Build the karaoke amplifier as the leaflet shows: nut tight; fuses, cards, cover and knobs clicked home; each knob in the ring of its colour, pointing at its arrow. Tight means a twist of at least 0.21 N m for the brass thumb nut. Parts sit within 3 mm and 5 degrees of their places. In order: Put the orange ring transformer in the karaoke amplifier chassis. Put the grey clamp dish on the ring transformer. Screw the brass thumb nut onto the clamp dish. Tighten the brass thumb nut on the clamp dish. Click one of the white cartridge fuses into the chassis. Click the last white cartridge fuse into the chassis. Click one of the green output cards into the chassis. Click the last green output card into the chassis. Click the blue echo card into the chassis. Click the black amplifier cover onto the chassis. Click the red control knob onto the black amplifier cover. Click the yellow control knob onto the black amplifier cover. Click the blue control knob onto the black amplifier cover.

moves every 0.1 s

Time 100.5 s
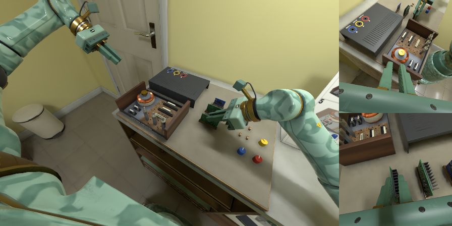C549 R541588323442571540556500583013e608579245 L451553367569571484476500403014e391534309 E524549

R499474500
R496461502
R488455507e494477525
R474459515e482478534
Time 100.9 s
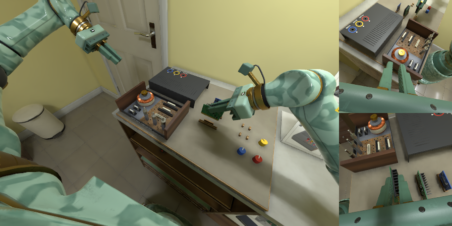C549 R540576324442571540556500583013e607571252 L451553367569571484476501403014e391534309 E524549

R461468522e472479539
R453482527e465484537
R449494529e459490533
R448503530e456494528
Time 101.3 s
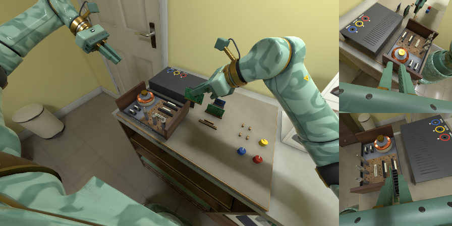C549 R521565335442571539556501583013e593564267 L451553367569571484476500403014e391534309 E524549

R451512527e457499521
R461525521
R473533514
R486534508
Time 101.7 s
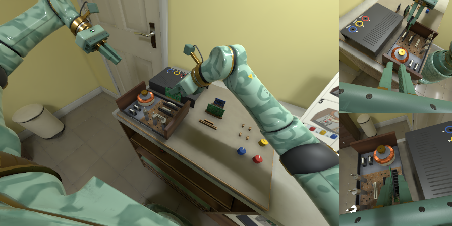C549 R504574345442571539556500583013e579566273 L451553367569571484476500403014e391534309 E524549

R495526502
R500514500
hold
hold
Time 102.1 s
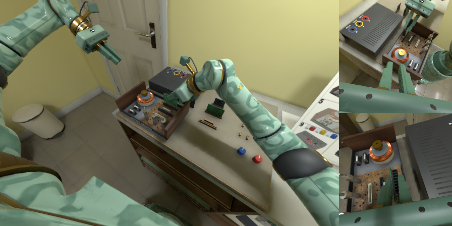C549 R503581345442571539556500583013e577570272 L451553367569571484476501403014e391534309 E524549

hold
R500500499
R500502499
R499504499501500500500
R500505499
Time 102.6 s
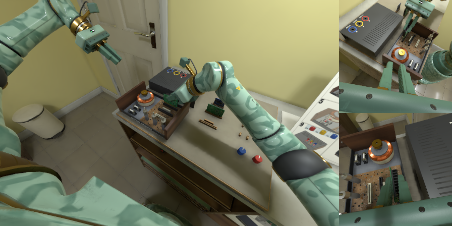C549 R502582345442571540556500583013e577570271 L451553367569571484476500403014e391534309 E524549

R500505499
R500504499
R500504500
R500505499
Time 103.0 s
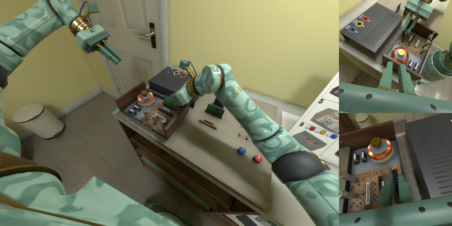C549 R503584346441570540556499583013e577572271 L451553367569571484476501403014e391534309 E524549

R500506499
R500507500
R500507500
R500508500
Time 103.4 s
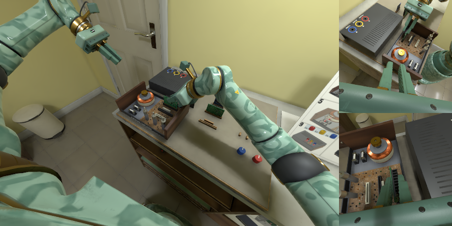C549 R503584346441570541556499583013e577572271 L451553367569571484476501403014e391534310 E524549

R500509500
R500509500
R500509500
R500511500
R500512500
R500513500
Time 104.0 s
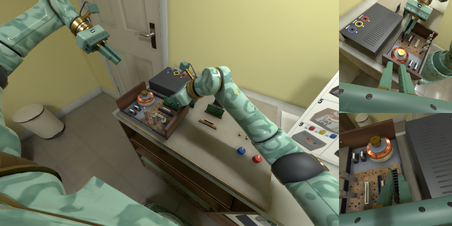C549 R503585346442570541556499583013e577572271 L451553367569571484476501403014e391534310 E524549

R500515500
R500516500
R500500501500500500500
R500501500499500500500
hold
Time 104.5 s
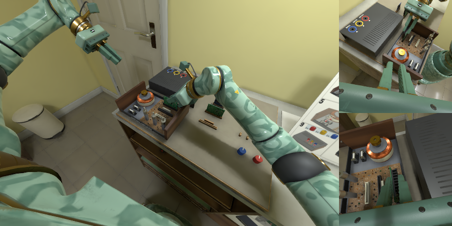C549 R502585345441570540556499583013e577572270 L451553367569571484476500403014e391534309 E524549

hold
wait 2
R500499499
R500498499
hold
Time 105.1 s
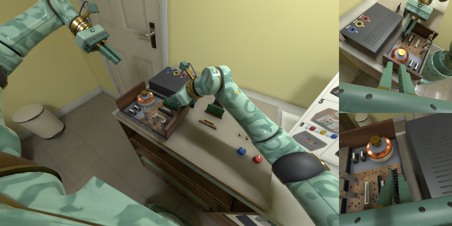C549 R502585345442570540556499583013e577572270 L451553367569571484476500403014e391534309 E524549

L500500499
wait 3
R500498499500500500519
hold
hold
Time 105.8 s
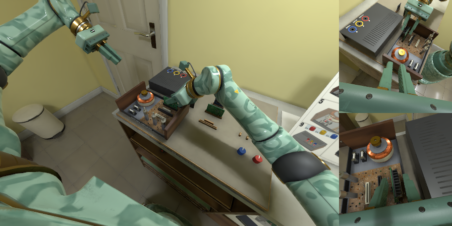C549 R502585345442571540556499583032e577571271 L451554367569571484476500403014e391534309 E524549

hold
R502493500
R505481499
R518475495
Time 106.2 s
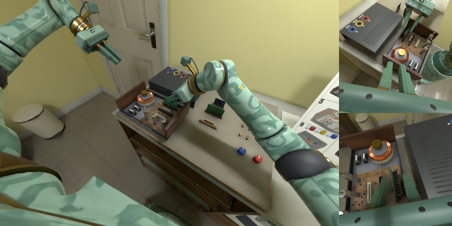C549 R504580345442571540556499583032e578570271 L451554367569571484476500403014e391534309 E524549

R537479489
R552485485
R559491483e541501478
R561494483e539502474
